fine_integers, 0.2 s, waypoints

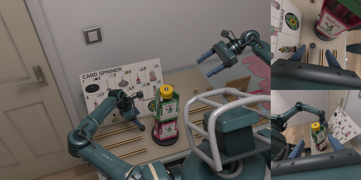R 443 -138 427, 0 88 -48, 100 0 0, 80. L 508 146 119, -6 -42 -90, -99 15 -1, 68. Base. Camera -299 335 1202, 67 -15 -73, -29 -96 -6
44315,-13786,42706,-15664,-15664,-9309,8002,50828,14602,11940,18092,-21155,4171,6823,0,0,0

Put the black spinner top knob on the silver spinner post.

44315,-13684,42709,-15678,-15695,-9298,8002,51725,14113,7877,18331,-21807,3428,6523,-1,-2,0
